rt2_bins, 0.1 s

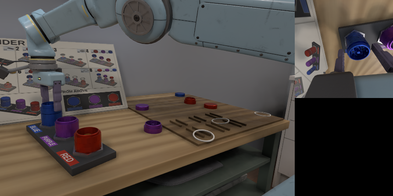R 664 396 74, -1 0 -100, -95 -30 1, 63. Base. Camera 73 430 206, 83 -51 -21, -52 -85 2

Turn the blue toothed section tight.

0 125 132 128 130 128 169 33 128 128 128
